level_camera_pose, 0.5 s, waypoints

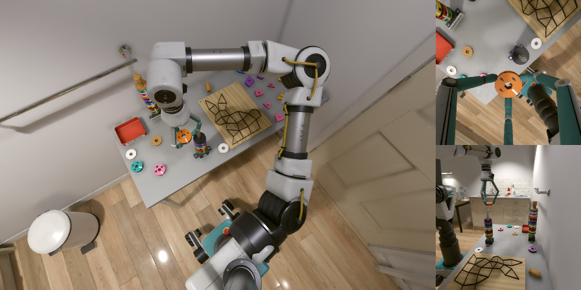R -122 670 292, -1 100 0, 73 0 -69, 49, tips 0 -30 199, 27 16 199, -27 16 199. Camera 1721, 0 93 36, 100 0 0
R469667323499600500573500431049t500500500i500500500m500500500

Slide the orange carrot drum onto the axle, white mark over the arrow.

R481668333500600499576500435033t500509498i486492497m514491496
